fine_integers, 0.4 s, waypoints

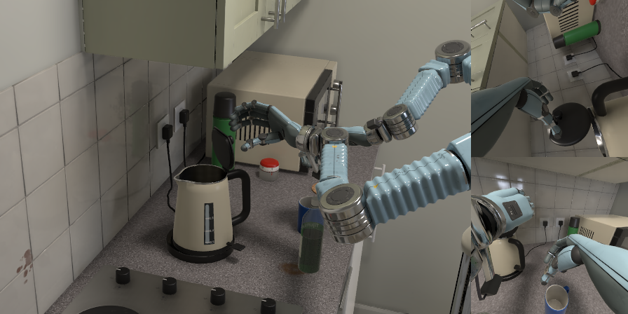R 512 94 221, 5 57 -82, 100 -9 0, 34, tips 16 64 127, 25 114 127, 7 115 128, -11 115 123, -28 118 106. L 640 245 305, 53 79 -30, -84 47 -25, 75, tips 16 -45 128, 25 -136 128, 7 -136 128, -11 -137 123, -28 -141 107. Camera -345 1412 943, 59 -69 -41, -75 -66 4
51183,9398,22134,-19660,-17965,-6210,3370,1618,6409,12686,2490,11406,12724,690,11453,12756,-1118,11479,12255,-2783,11781,10636,64025,24467,30536,-11111,15512,4825,7488,1641,-4483,12766,2498,-13622,12764,683,-13621,12788,-1114,-13715,12318,-2779,-14082,10668

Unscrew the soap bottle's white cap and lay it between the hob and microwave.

51166,9444,22142,-19674,-17968,-6209,3402,1617,6429,12701,2490,11464,12725,688,11473,12761,-1114,11499,12258,-2779,11820,10631,59305,23768,30711,-11398,17499,2058,8541,1648,-3814,12713,2497,-14016,12752,680,-14024,12719,-1112,-14071,12228,-2757,-14255,10650
